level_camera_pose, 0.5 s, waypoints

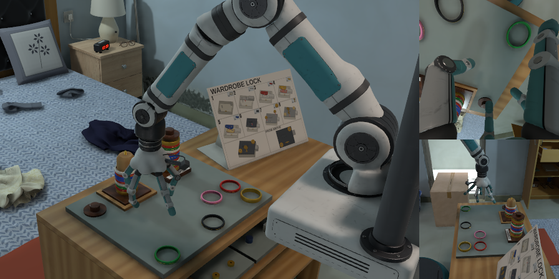R -123 766 1118, 0 100 0, -96 0 -29, 92, tips 0 -54 146, 111 -36 131, 32 44 147, -32 44 146, -110 -36 131. Base. Camera 908, 2 47 88, 100 -5 0
R469691530500600500404500471092t500500500i500500500m500500500r500500500l500500500 B500500500

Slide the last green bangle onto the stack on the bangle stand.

R483711504500600500404500471092i502499498l498499498
